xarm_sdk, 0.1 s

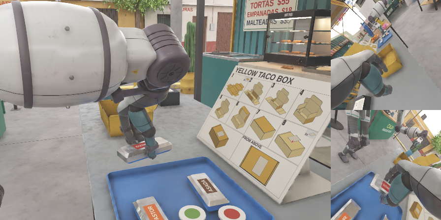R 611 -493 117, 21 5 -98, -26 96 0, 47, tips 21 25 153, 30 92 154, 6 93 154. L 604 260 165, 22 -10 -97, -11 99 -13, 49, tips 21 -24 153, 29 -93 155, 6 -94 154. Base. Camera 465 -1042 374, 33 90 -28, 94 -35 0
right.set_servo_cartesian([611.2, -493.3, 116.7, -179.9, 12.5, -164.6])
right.set_gripper_position(336)
right.move_thumb(21.4, 25.4, 153.0)
right.move_index(29.7, 92.4, 154.4)
right.move_middle(5.6, 93.0, 154.2)
left.set_servo_cartesian([604.0, 259.7, 164.6, -172.5, 12.0, -171.9])
left.set_gripper_position(353)
left.move_thumb(21.2, -23.6, 153.0)
left.move_index(29.4, -93.1, 154.5)
left.move_middle(5.7, -93.6, 154.4)
base.move(0.0, 0.0, 0.0)

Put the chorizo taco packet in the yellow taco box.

right.set_servo_cartesian([613.1, -452.5, 121.2, -179.9, 12.5, -166.1])
right.set_gripper_position(229)
right.move_thumb(22.3, 40.0, 150.8)
right.move_index(29.5, 82.6, 153.0)
right.move_middle(5.7, 87.4, 152.9)
left.set_servo_cartesian([603.9, 259.7, 164.6, -172.5, 12.0, -171.9])
left.set_gripper_position(356)
left.move_thumb(21.4, -23.2, 153.0)
left.move_index(29.4, -93.4, 154.5)
left.move_middle(5.6, -92.8, 154.1)
